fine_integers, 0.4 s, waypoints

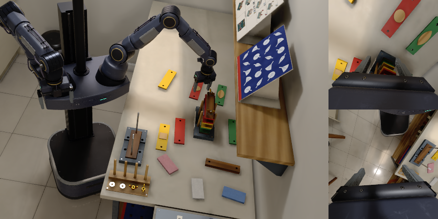R 391 -212 382, 0 0 -100, 0 100 0, 110. L 297 599 150, 0 -1 -100, 12 99 -1, 72. Base. Camera 1502 -373 1535, -59 37 -72, 41 90 13
39120,-21207,38178,1,-31401,-9,11000,29678,59896,15003,-1914,-31355,114,7190,0,0,0

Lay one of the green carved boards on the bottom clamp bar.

39134,-21155,38181,1,-31407,-4,11000,26742,72981,8451,-7527,-30494,132,7190,1,-2,-2
